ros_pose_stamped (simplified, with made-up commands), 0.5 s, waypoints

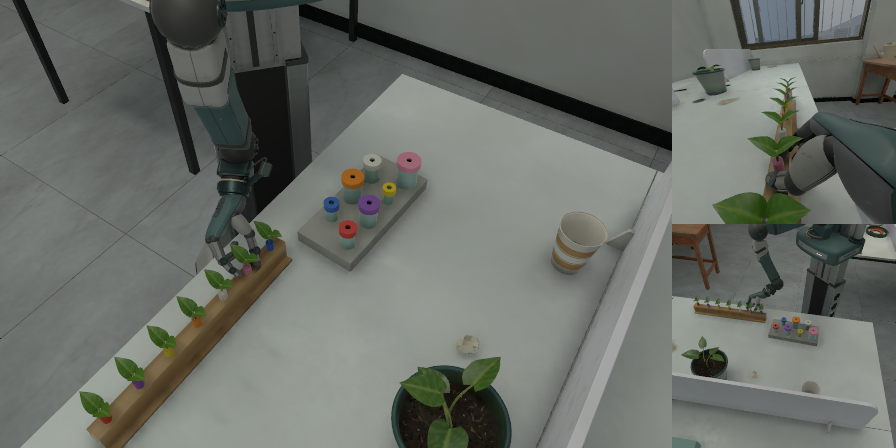R 467 -115 69, 64 31 -70, 43 -90 0, 15, tips 15 26 125, 15 68 126, 6 44 75. Base. Camera 1124 -114 938, -62 17 -76, 26 97 0
pose: {position: {x: 0.4666, y: -0.1149, z: 0.0693}, orientation: {x: -0.900, y: -0.205, z: -0.376, w: 0.088}}
gripper: {position: 0.0148}
thumb: {thumb_x: 0.0150, thumb_y: 0.0258, thumb_z: 0.1246}
index: {index_x: 0.0154, index_y: 0.0676, index_z: 0.1257}
middle: {middle_x: 0.0060, middle_y: 0.0437, middle_z: 0.0745}
base: {forward: 0.0000, left: 0.0000, turn_left: 0.000}

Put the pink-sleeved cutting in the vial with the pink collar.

pose: {position: {x: 0.4666, y: -0.1151, z: 0.0695}, orientation: {x: -0.900, y: -0.205, z: -0.376, w: 0.088}}
gripper: {position: 0.0000}
thumb: {thumb_x: 0.0151, thumb_y: 0.0362, thumb_z: 0.1246}
index: {index_x: 0.0155, index_y: 0.0568, index_z: 0.1259}
middle: {middle_x: 0.0059, middle_y: 0.0439, middle_z: 0.0740}
